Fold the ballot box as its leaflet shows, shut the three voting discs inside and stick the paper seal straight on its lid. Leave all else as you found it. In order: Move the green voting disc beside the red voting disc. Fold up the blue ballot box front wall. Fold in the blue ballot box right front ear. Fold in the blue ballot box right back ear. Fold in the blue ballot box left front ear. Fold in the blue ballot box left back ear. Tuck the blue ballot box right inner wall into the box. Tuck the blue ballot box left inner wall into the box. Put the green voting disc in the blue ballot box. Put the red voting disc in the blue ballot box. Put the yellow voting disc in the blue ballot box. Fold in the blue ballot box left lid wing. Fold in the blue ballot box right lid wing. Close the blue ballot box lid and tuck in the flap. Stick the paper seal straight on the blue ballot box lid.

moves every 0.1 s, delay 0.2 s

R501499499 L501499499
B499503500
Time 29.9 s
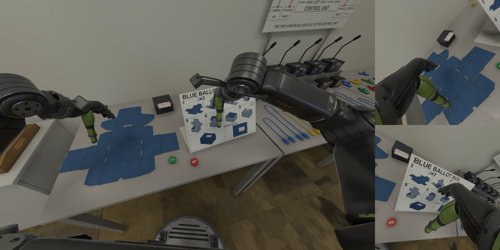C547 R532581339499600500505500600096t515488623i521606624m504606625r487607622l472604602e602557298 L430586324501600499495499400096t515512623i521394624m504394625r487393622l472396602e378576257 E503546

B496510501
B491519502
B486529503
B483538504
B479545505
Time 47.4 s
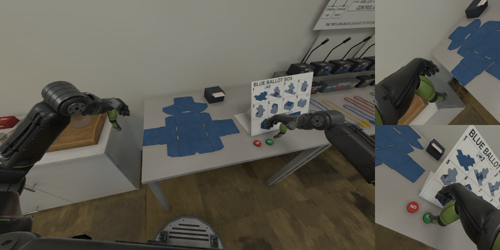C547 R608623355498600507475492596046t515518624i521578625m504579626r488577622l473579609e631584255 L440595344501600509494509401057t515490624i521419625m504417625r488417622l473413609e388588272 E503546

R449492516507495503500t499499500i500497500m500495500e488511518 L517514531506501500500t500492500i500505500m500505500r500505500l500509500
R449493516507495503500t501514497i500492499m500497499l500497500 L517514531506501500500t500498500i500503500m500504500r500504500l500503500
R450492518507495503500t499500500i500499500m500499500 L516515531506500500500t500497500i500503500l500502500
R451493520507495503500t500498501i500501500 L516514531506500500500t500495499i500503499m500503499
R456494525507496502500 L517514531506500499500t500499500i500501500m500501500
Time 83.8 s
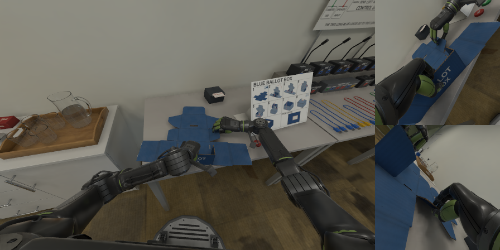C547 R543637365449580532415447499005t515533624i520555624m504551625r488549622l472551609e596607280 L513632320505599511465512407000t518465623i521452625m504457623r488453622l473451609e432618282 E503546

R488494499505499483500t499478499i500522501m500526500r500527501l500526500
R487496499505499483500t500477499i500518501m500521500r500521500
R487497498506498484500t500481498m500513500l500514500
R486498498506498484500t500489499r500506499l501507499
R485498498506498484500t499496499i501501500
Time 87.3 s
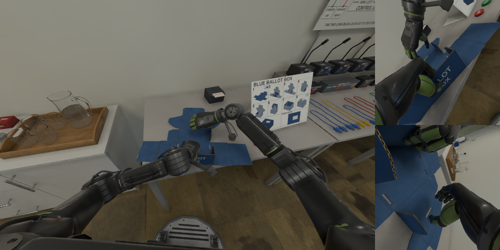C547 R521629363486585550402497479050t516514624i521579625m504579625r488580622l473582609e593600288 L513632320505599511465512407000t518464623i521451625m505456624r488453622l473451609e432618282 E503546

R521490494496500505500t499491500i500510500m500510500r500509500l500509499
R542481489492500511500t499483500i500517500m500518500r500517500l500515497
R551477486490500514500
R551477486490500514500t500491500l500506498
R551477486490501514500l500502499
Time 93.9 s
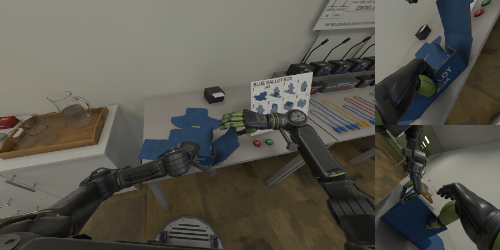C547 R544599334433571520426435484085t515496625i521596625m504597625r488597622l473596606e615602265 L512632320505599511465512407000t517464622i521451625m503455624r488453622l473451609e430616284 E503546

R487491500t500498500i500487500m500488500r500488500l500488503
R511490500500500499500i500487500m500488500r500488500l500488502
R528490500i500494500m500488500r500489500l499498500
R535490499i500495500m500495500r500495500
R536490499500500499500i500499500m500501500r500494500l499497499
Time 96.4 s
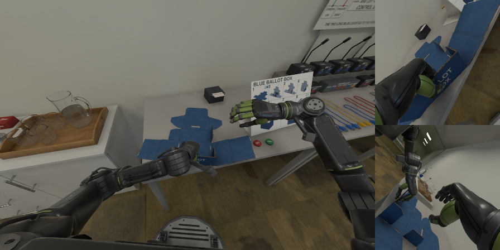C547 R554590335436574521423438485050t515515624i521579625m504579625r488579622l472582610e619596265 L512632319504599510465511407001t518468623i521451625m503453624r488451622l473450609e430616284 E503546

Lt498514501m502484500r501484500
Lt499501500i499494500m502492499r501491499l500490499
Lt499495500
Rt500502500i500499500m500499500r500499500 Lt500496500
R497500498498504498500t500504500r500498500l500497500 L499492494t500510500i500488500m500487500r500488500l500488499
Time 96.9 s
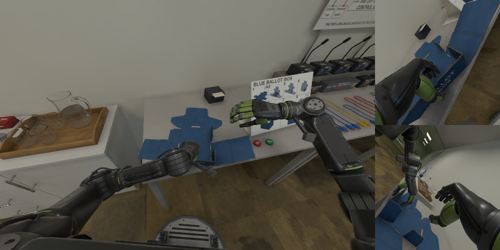C547 R554590334436574521423438485050t515515624i521579625m504579625r488579622l472582610e619596265 L512632319504599510465511407053t515489624i521420625m504422625r488421622l472420610e430616283 E503546

R495501496495511495500t500510499i500496500m500498500 L499482485t500514500i500485500m500485500r500485500l500487498
R493502495492514493500t500503500i500498500m500499500 L498471482i500488500
R493501495492515493500t500498500m500498500 L497464485500500499500t500506500l501496498
R493502496492515494500m500499500 L490470493498498495500
R492502496492515494500 L480484502496495489500
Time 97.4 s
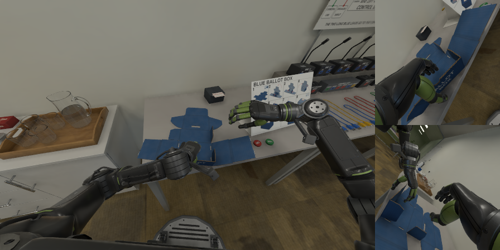C547 R552592333445581523418443502041t515521624i521576625m504578625r488578622l472579610e624593260 L512624314504599511465511407078t515499624i521406625m504407625r488406622l472407608e434615286 E503546

R491502496492515493500 L473493508494494486500l499497499
R491501496492515493500 L471494509494494485500e462500479
R492502496492515494500 L471494509495493484500e462499476
R493502496491515494500 L472495509495493484500e463498474
R493503496491515493500 L472495508494493485500
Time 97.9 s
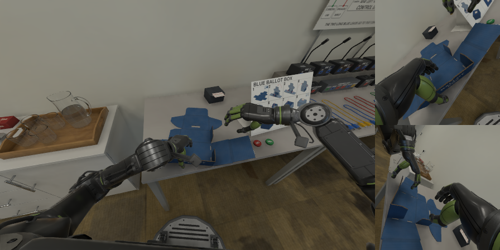C547 R550594332462589524416456531045t515517624i521577625m504577625r488578622l472579610e628587258 L503617315522597504475510404080t515501624i521406625m504406625r488405622l472405607e422615280 E503546

R493502496492515493500 L472495508495493485500
R492502496492514494500 L472495508495493484500
R492503496491514494500 L472495508495493484500
R487506494492516494500 L472496507495494485500
R479510490494517495500 L473498505495495484500
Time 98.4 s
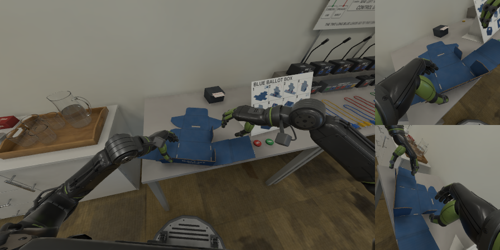C547 R547596330481597517425475561045t515517624i521577625m504577625r488578622l472579610e627583264 L488613320552585499491505400080t515501624i521406625m504406625r488405622l472404607e401612261 E503546

R470515486496517497500 L474502499497497483500
R464518483497518498500 L475506493499499483500
R461520481497518499500 L476509490499500483500
R460520482497518499500 L478509489500500482500
R461520482497519499500 L478509489500500482500
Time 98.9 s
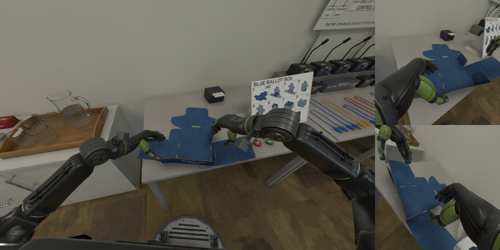C547 R535603325492599512445485582045t515517624i521577625m504577625r488578622l472579610e619589274 L476613321573568498498500400080t515501624i521406625m504406625r488405622l472404607e391606244 E503546

R462519482498519499500 L478509490499500483500
R472514486499513499500 L483506493499499487500
R487506494500506499500 L493502497
hold
hold
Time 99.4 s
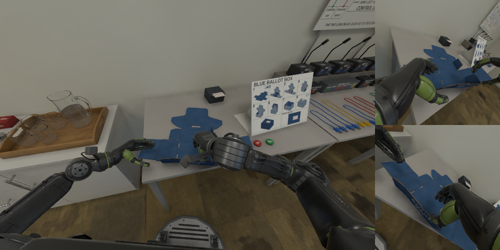C547 R516612315497599510473489596045t515517624i521577625m504577625r488578622l472579610e594601287 L465617316590543498498500400080t515501624i521406625m504406625r488405622l472404607e386598226 E503546

hold
L500499499
hold
R502500499
hold
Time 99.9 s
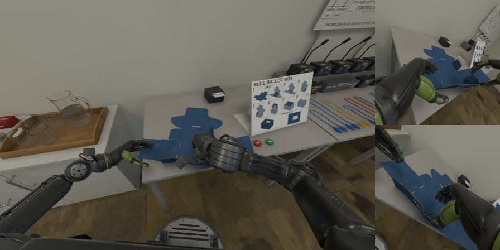C547 R516613315497599511475489596045t515517624i521577625m504577625r488578622l472579610e592602288 L465617316591542498498500400080t515501624i521406625m504406625r488405622l472404607e386599225 E503546

hold
hold
R500501500t500501500i500499500m500499500r500499500
R496510501499502500500t500503500i500498500r500497500l500497500
R492520501499505500500t501511499i500494500m500498500r500494500l500494500
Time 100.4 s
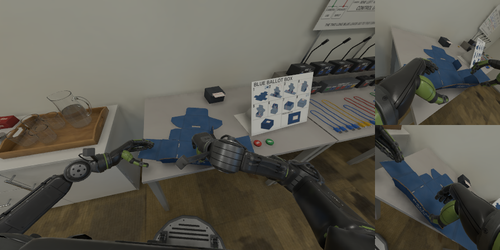C547 R516613315497599511475489596044t515517624i521576625m504577625r488578622l472579610e592602287 L465617316591542498498500400080t515501624i521406625m504406625r488405622l472404607e386599225 E503546

R492523501500505500500t500504500i500495500m500495500l500496500
R494523501501504500500t500503500i500495500r500495500l500496500
R497521501t499500501m500495500l500497500
R500519501t500507499i500496499m500499500e504504493
R501518501t501520495i500490498m500496499
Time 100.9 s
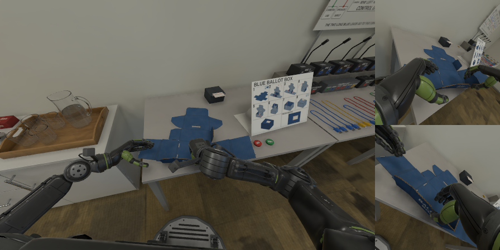C547 R512625316498599510481490598032t515523624i521570625m504571625r488570622l472573610e589608284 L465617316591542498498500400080t515501624i521406625m504406625r488405622l472404607e386599225 E503546

R501517501t500504499i500497500m500499500
R501510500t499493502i500503501
hold
R501500500t500493501
Rt500505500i500495500m500496500r500495500l500495500
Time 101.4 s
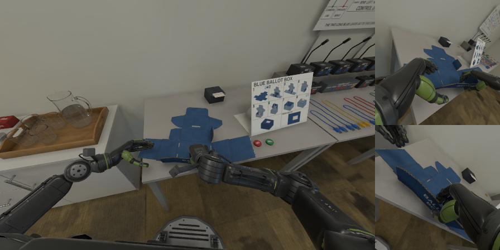C547 R512632316498599511481489598027t515526624i521568625m504569625r488570622l472572610e591609281 L465617316591542498498500400080t515501624i521406625m504406625r488405622l472404607e386599225 E503546

Ri500495500
Rt500505500i500495500m500496500r500494500l500494500
Rt500504500i500495500m500496500r500494500l500494500
Rt500504500i500495500m500496500r500494500l500494500
Rt500504500i500494500m500496500r500494500l501494500
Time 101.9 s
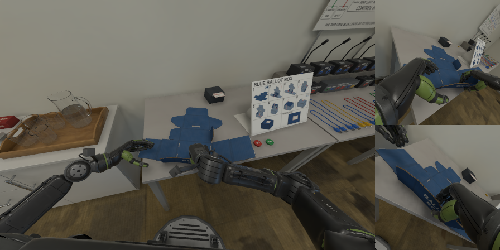C547 R512632316498599511481489598017t515531624i521562626m504564625r488563622l472565610e591609281 L465617316591542498498500400080t515501624i521406625m504406625r488405622l472404607e386599225 E503546

Rt500504500i500494500m500496500r500494500l501494500
Rt500505500i500494500m500496500r500494500l500494500
Rt500505500i500494500m500496500r500494500l500494500
Rt500503500i500497500m500495500
Rt500500499i500499499m500495500
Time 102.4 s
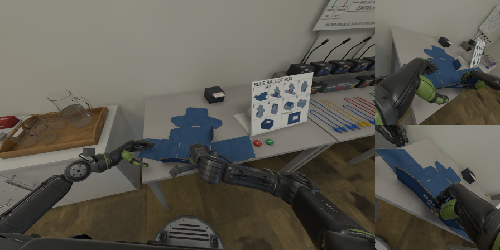C547 R512632316498599511481489598005t515537625i521555626m504558625r488553622l472555610e591609281 L465617316591542498498500400080t515501624i521406625m504406625r488405622l472404607e386599225 E503546

Rt500500499m500495500
Rt500502499i500498499m500498500r500498500l500498499
Rt501519494i499489496m500498498r500497500l500497500
Rt504533485i498481492m500495496l500497500
Rt506542477i498474488m501492495
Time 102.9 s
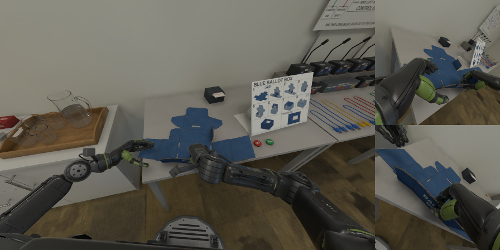C547 R512632316498599511481489598002t515536624i521554626m504552625r488550622l472552609e591609281 L465617316591542498498500400080t515501624i521406625m504406625r488405622l472404607e386599225 E503546

Rt505539477i496473486
Rt503538478m500492496r501493496
Rt504537478i497473486m500491495r502491495
hold
hold
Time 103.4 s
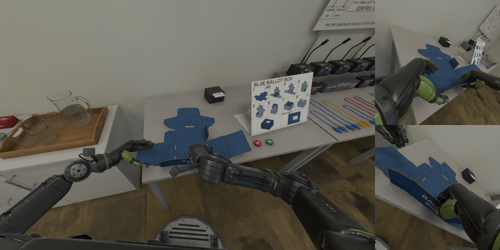C547 R512632316498599511481489598000t516541624i522554626m504552624r487549622l472550609e591609281 L465617316591542498498500400080t515501624i521406625m504406625r488405622l472404607e386599225 E503546

Rr501493497
R501502502
R501505504
R502506506499501500500
R502507506
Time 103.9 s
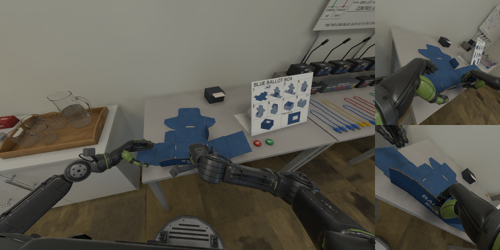C547 R512632317498599511481489598000t516541624i521553626m505552623r487549622l472550609e592609281 L465617316591542498498500400080t515501624i521406625m504406625r488405622l472404607e386599225 E503546

R502508505
hold
hold
hold
L509504483500499498500
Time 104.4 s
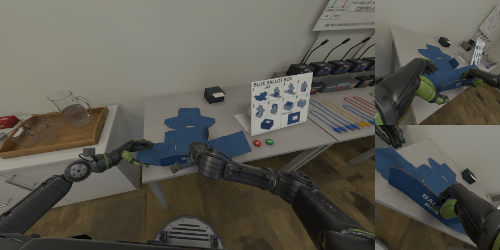C547 R512632319497599511481489598000t516542624i521553626m505552623r487549622l472550609e592609282 L465617316591542498498500400080t515501624i521406625m504406625r488405622l472404607e386599226 E503546

Rt504536479r502492496 L516509466500498496500
L519511458500497496500
L518511459500497496500
L518513466500498496500
L517517477500498497500
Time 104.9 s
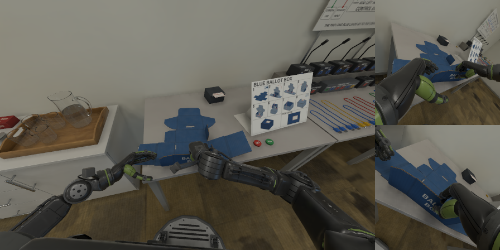C547 R512632320497599511481489598000t516542624i521553626m505552623r487549622l472550610e592609282 L472621300593537502502500400080t515501624i521406625m504406625r488405622l472404607e392600209 E503546

R502509500 L516522493
Rt503535479r502491495 L513524509
L505516522
L498505530
L497500533
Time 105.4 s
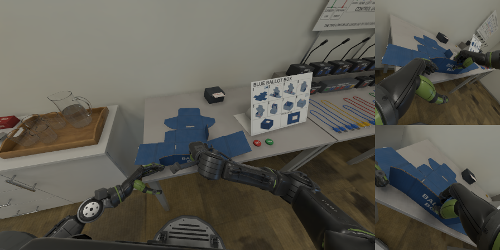C547 R512632320497599511481488598000t516541623i521553626m505552623r487549622l472550610e591609282 L479631297594534504504501400080t515501624i521406625m504406625r488405622l472404607e398605205 E503546

L500499533500500500500
L507499531
L515499528m500497500
L523500523m500499500
Rt503535480m499490495r503490495 L527499516i501496500
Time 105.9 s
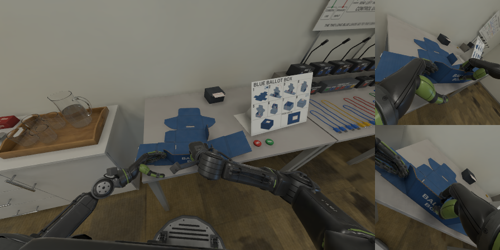C547 R512632320497599511481488598000t516542623i521553626m505552623r486549622l472550610e592609282 L480631313594534504504500400078t515501624i520409625m504406625r488405622l472404607e400613219 E503546

L529499507i501496500
L528499499i501497500
Rm502492496 L523500491
L517500486
R503509500 L512500484i500501500
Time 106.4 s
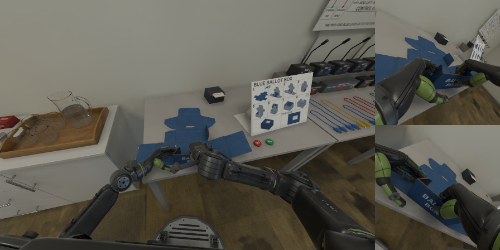C547 R512632319497599511481489598000t515542623i521553626m502552623r487549622l472550610e591609282 L494631317594534504504501400081t515501624i521404625m504405625r488405622l472404607e413624225 E503546

L507500485
L504500490i500503500
Rt503534481 Li500504500
hold
L500500503i500503501
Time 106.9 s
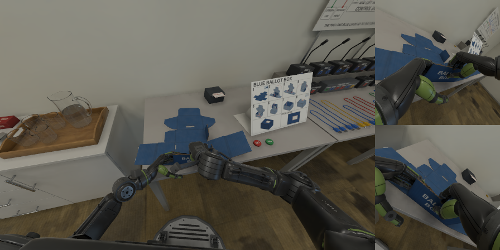C547 R512632319497599511481488598000t515541623i521553626m503552623r487549622l472550610e591609282 L497631311594534504504501400082t515501624i521404625m504405625r488405622l472404607e416624219 E503546

Rt506538477i498475487r502494497 L501497513i500503501
L502494523
L500491529
L496490530i499501500
L489487530
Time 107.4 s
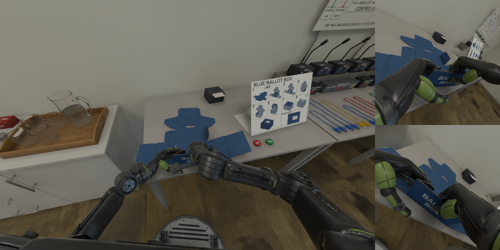C547 R512632319497599511481488598000t516542623i521554626m503552623r488550622l472550610e591609282 L497629317594534504504501400080t515501624i521407626m504405625r488405622l472404607e417626224 E503546

Rr501494497l500499499 L486486529i500499500
L491491518
L497497507
hold
hold
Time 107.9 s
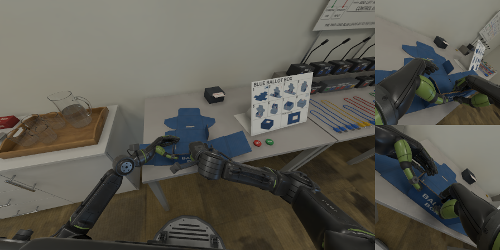C547 R512632319497599511481488598000t516542623i521554626m503552624r488550622l472550609e592609282 L493624329594534504504500400081t515502624i521406626m504405625r488405622l472404607e414626237 E503546

hold
L501499501t501498500
L502499501
Lt501498501
L502500501t501497501
Rt505537478l502498500
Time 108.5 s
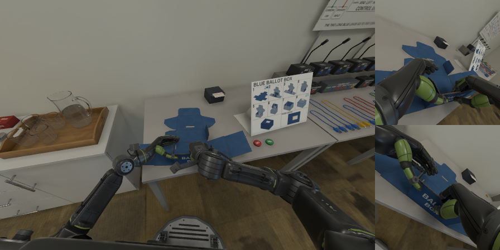C547 R512632320497599511481488598000t516542623i521554626m503552624r487550622l472550609e592609282 L493624329594534504504501400081t515502624i521406626m504405625r488405622l472404607e415626237 E503546

hold
L500498503501500501500t500499500i500505499m500506500r500506500l500505502
L495492513506500504500i500511500m500512500r500512500l500511503
L490484525512501507500t500499500i500511500m500512500r500512500l500511502
Rt505536478i497473486l500499499 L486480532515501509500i500513500m500512500r500512500l500513500
Rt504534479i497470485m501490495 L484479533516501509500t501491502i500501500m500499500r500504500l500503500
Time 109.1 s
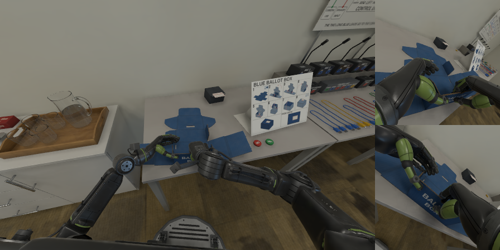C547 R512632320497599511481488598000t516543623i521555627m503553624r488550622l473549609e591609282 L492622332593537506503507400077t514506623i521414625m504414625r488414622l472412609e413625242 E503546

Rt503533480i497467483r500497499 L485479532516501509500t500476502i500504499m500500499
L486481530516501510500t500472500i500507499m500503499r500502500l500501500
L488483527516502510500t500478499
L490486524515503509500t500504499i500503501m500503501r500505500e495489521
Rt501533480i497466483r501500500 L493493517513506508500t499500500i500499501m500504501l500503500e496491517
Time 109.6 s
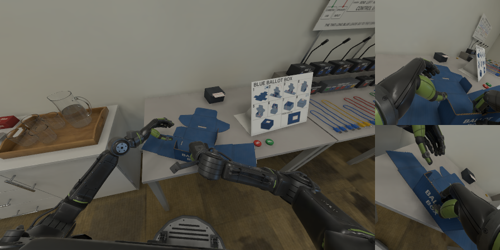C547 R512632320497599512482488598000t518545622i521558627m503551623r488545620l473548609e592609281 L483612349585550516497535406045t516483625i521425625m504421624r488421622l472420609e407618256 E503546

L496500510512509509500t500490498i500504500m500502500
L497503507512510509500t502472494i500512498m500505499
L498503507512510509500t500497500i500501500m500502500
L499503507512511509500t499510502i500494501m500500501
L499503507512511509500m500499501
